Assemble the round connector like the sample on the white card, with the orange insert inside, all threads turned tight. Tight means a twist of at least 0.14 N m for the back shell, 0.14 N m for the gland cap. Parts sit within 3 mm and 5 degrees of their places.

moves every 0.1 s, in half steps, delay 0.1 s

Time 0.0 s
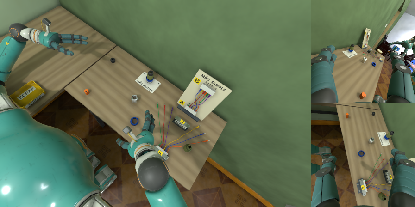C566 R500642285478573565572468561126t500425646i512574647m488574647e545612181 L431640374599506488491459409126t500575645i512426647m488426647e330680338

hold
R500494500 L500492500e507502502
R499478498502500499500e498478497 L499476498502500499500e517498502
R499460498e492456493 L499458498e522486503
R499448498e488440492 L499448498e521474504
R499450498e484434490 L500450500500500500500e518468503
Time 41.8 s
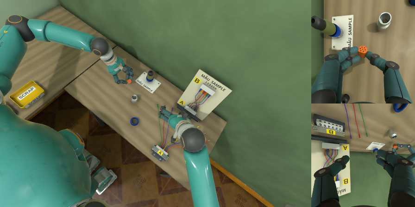C566 R540659308493576564402482512066t500458645i512541647m488541647e554636200 L484681361547587489442521421013t500514645i512482646m488486645e382625374

L468512502459496471500
L468520502458496472500
L470528504459496474500
L480538503471496482500
L490542500485498491500
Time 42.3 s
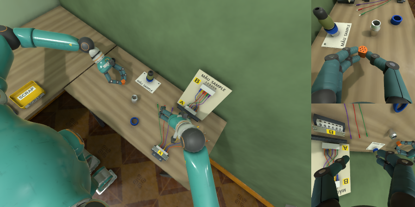C566 R540659308493576564402482512066t500458645i512541647m488541647e554636200 L476685361569562462449504414013t500514645i512482646m488486645e363637370

L499530498
hold
L500504500
L499502498498500501500
hold
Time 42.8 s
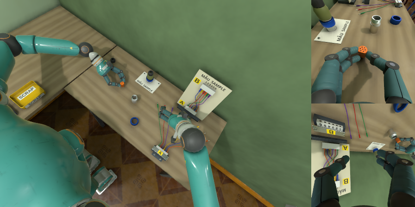C566 R540659308493576564402482512066t500458645i512541647m488541647e554636200 L475691362572557459450501414013t500514645i512482646m488486645e362643368

hold
hold
L502502499
L502506499
L500508500
L500508500
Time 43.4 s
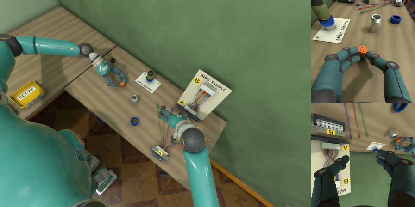C566 R540659308493576564402482512066t500458645i512541647m488541647e554636200 L475692361571557459450500414013t500514645i512482646m488486645e362644368

L500506500
L500506500t500489496i500513496
L500500500
hold
hold
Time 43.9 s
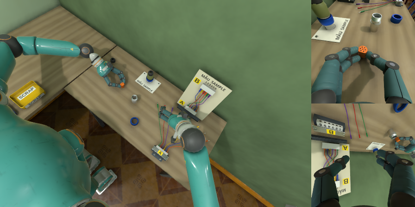C566 R540659308493576564402482512066t500458645i512541647m488541647e554636200 L475693361571557459450500413013t500514645i512482647m488486645e362644367

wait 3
Lt500489496m500505499
Lt500495498i500506498m500502499
Lt500501500i500499500m500499500
Lt500502500i500498500m500498500
Lt500503500i500497500m500497500
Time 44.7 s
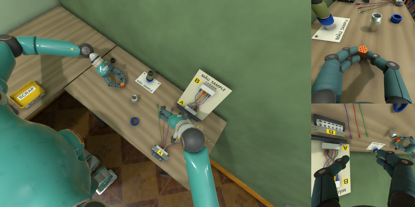C566 R540659308493576564402482512066t500458645i512541647m488541647e554636200 L475693361571557459450500413015t500515645i512481647m488486645e362644368

Lt500503500i500497500m500495500
Lt500510500i500492500m500489501
Lt500517500i500485500m500478501
Lt500515500i500489500m500477501
Lm500479500
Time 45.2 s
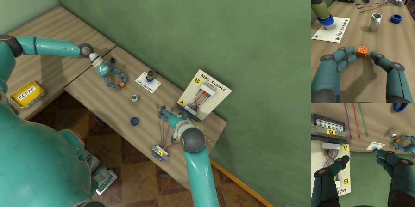C566 R540659308493576564402482512066t500458645i512541647m488541647e554636200 L475693361571557459450500414041t500529646i512469647m488472646e362644368

Lm500486500
hold
Lm500496500
Lm500499500
Lm500502500
Lm500503501
Lm500505501
Lm500506501
Lm500507500
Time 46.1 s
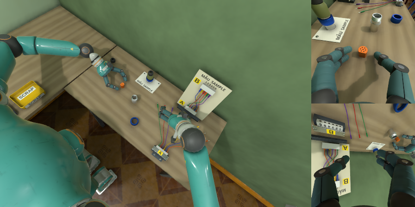C566 R540659308493576564402482512066t500458645i512541647m488541647e554636200 L475693361572557459450500413056t500535646i512466647m488458647e362644368

Lm500507500
Lm500507500
L497500502m500507500
L492496503m500506499
L483488508495496504500
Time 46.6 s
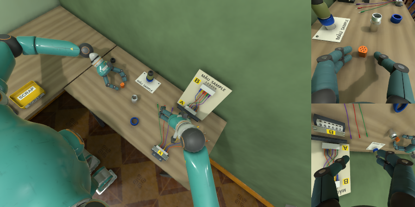C566 R540659308493576564402482512066t500458645i512541647m488541647e554636200 L474693362571557459450500413052t500535646i512466647m488466647e362644368

L476478514488490507500m500501500
L472472517471478515500m500499501
L478470515453462527500
L486466508442452533500m500499500
L492464506439450536500
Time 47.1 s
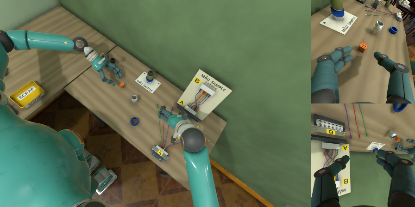C566 R540659308493576564402482512066t500458645i512541647m488541647e554636200 L468686365571557459472470409051t500535646i512466647m488467647e357638367

L495466504441454535500
L498468501445458531500e501462504
L500474500457466524500
L501484502474478516500
L502494499486488508500
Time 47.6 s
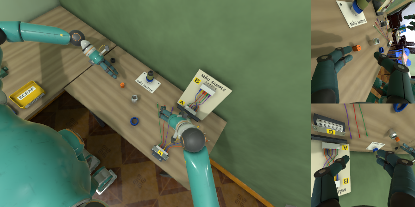C566 R540659308493576564402482512066t500458645i512541647m488541647e554636200 L468678366571557459517429432051t500535646i512466647m488467647e356628368

L500496500494496502500
L500498500
L500500500500500500500
hold
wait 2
L502500499492492509500t500495500i500506500m500505500
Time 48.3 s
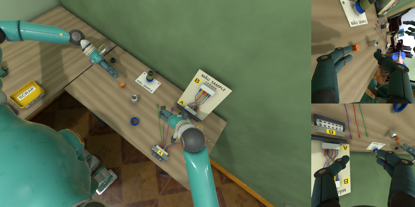C566 R540659308493576564402482512066t500458645i512541647m488541647e554636200 L468677366571556459521426436051t500535646i512466647m488467647e356627369

L503502498483482521500
L506502498472464538500t500499500i500501500m500501500
L508502497460448552500t500495499i500504499m500504499
L508502497457440555500t500497499i500503499m500502499
L508502497458438554500t500492498i500507498m500506499
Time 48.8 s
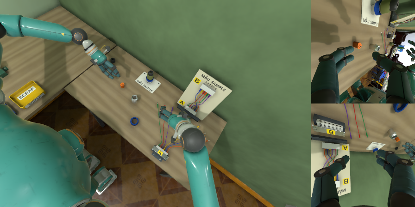C566 R540659308493576564402482512066t500458645i512541647m488541647e554636200 L469678365563568464560427468041t500529645i512471647m488471646e360621370

L508502497461432554500t500501500i500500501m500500501
L508502497463428553500t500502501i500499501e542460508
L508502497466426550500
L508500497470422549500i500499500
L508500497475418548500
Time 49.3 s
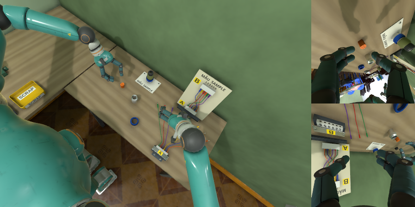C566 R540659308493576564402482512066t500458645i512541647m488541647e554636200 L470679364546584473585466539040t500529645i512473647m488472647e370611372

L508502497478414546500
L508502497481410543500
L508502494485408542500e559466497
L509502495488406540500e562466494
L509502495494404538500e562468491
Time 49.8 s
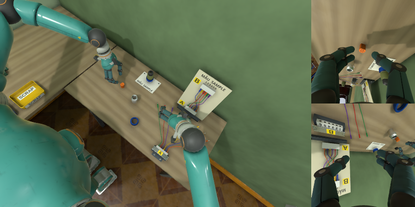C566 R540659308493576564402482512066t500458645i512541647m488541647e554636200 L472680363525596486532506595040t500529646i512472647m488472647e384603372

L508506494499404534500
L509504495504404530500
L512508493504408525500
L520512489504416517500
L521514488503432510500
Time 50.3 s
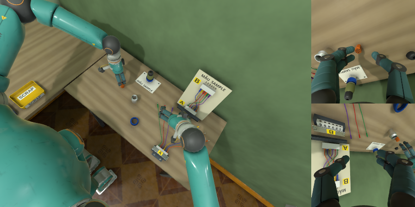C566 R540659308493576564402482512066t500458645i512541647m488541647e554636200 L474682362503600498446503584040t500529646i512472647m488472647e401597369

L518512491502454503500e533494489
L511508494500476500500
L506504498500490500500
hold
L500500500
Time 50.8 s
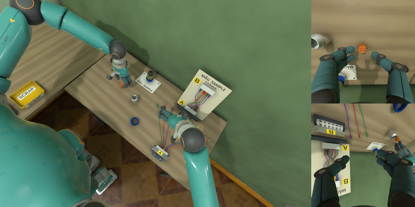C566 R540659308493576564402482512066t500458645i512541647m488541647e554636200 L478684360500600500423500564040t500529646i512472647m488472647e409596367

hold
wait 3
L500510500t500495500i500506500m500506500
L502522499500502500500
L502530499500504500500t500495500m500506500
L502530499500504500500t500495500i500506500m500506500
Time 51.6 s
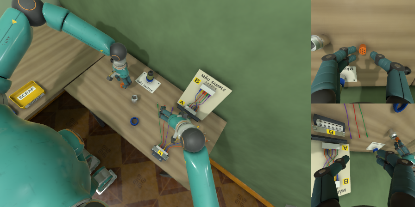C566 R540659308493576564402482512066t500458645i512541647m488541647e554636200 L478687360500600500424500565031t500525645i512477647m488477647e410598367

L502522499500504500500t500495500i500506500m500506500
Lt500495500i500506500m500506500
L499502498t500495500i500506500m500506500
Lt500495500i500506500m500506500
Lt500495500i500506500m500506500
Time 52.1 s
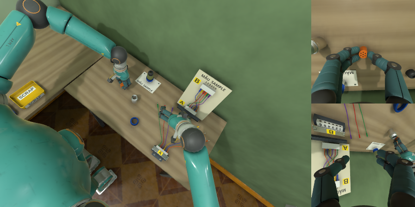C566 R540659308493576564402482512066t500458645i512541647m488541647e554636200 L478691360500600500426500567016t500518645i512485647m488485647e411600368

Lt500495500i500503500m500506500
Lt500499499i500502499m500502499
Lt500494498i500506498m500505498
Lt500489495i500509496m500508496
L500498500t500486494i500511495m500510495
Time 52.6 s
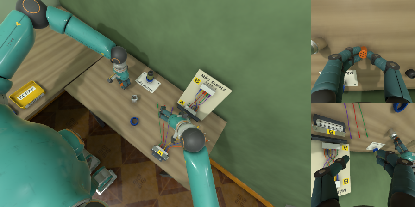C566 R540659308493576564402482512066t500458645i512541647m488541647e554636200 L478691360500600500426500567011t500516646i512487647m488489647e411600368

L500488500500508500500
L502470499500518500500i500511496
L505444496500536500500m500509497
L514424489500550500500
L533432471500558500500
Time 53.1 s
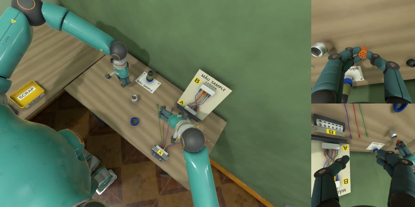C566 R540659308493576564402482512066t500458645i512541647m488541647e554636200 L479682359500600500440500580009t500515645i512487647m488489646e410597367

L552456453498558501500
L564482442498558501500
L567498439500558500500
L560506444500554500500
L553508450500546500500
